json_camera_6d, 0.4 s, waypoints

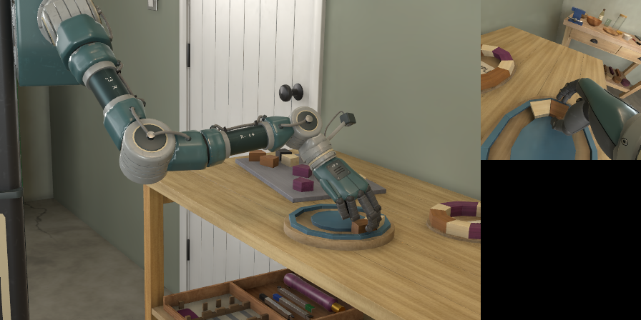R 245 120 1603, 30 86 41, 50 22 -84, 41, tips 15 19 124, 24 75 125, 7 75 125, -10 40 66, -22 40 59. Base. Camera 565, 2 -97 -25
{"arm": {"position": [0.245, 0.120, 1.603], "rotation": [0.810, -0.459, 0.364, 0.502, 0.225, -0.835], "gripper": 0.041, "thumb": [0.015, 0.019, 0.124], "index": [0.024, 0.075, 0.125], "middle": [0.007, 0.075, 0.125], "ring": [-0.010, 0.040, 0.066], "little": [-0.022, 0.040, 0.059]}, "base": [0.000, 0.000, 0.000]}

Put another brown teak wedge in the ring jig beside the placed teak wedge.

{"arm": {"position": [0.245, 0.091, 1.605], "rotation": [0.792, -0.452, 0.410, 0.540, 0.205, -0.817], "gripper": 0.041, "thumb": [0.015, 0.018, 0.124], "index": [0.024, 0.075, 0.125], "middle": [0.007, 0.076, 0.125], "ring": [-0.010, 0.040, 0.065], "little": [-0.021, 0.039, 0.059]}, "base": [0.000, 0.000, 0.000]}
